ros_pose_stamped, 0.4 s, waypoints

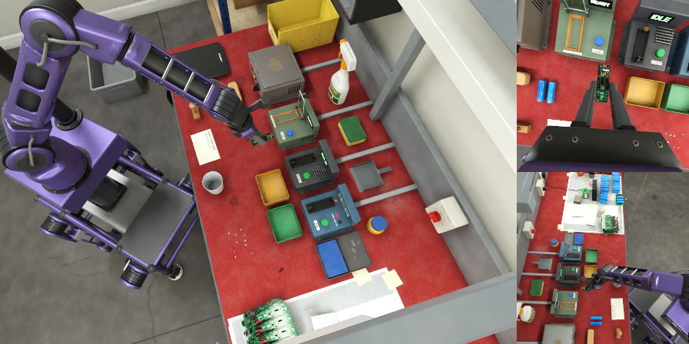R 486 369 124, 21 27 -94, 77 -64 -1, 23. Camera 729 -8 958, -22 30 -93, 88 47 -5
pose: {position: {x: 0.4858, y: 0.3691, z: 0.1238}, orientation: {x: -0.892, y: -0.417, z: -0.156, w: 0.079}}
gripper: {position: 0.0231}

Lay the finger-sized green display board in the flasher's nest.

pose: {position: {x: 0.4718, y: 0.4751, z: 0.0923}, orientation: {x: -0.910, y: -0.377, z: -0.159, w: 0.074}}
gripper: {position: 0.0134}
